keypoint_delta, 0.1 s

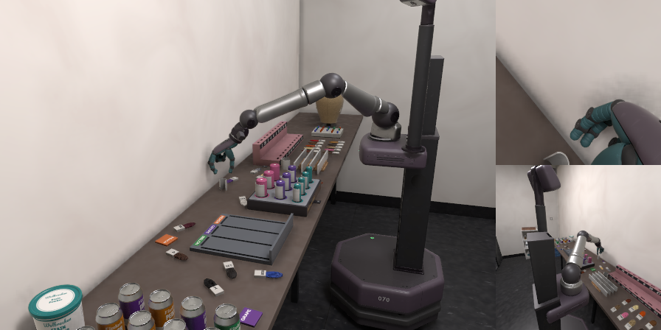R -119 555 1545, 0 100 1, -100 0 5, 46, tips 15 16 125, 24 77 126, 6 77 125, -10 40 66, -22 39 59. Base. Camera 642, -1 33 94, 100 3 0

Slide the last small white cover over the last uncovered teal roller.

R496509500502500496494499502t500500500i500500500m500500500r500500500l500500500 B500500500
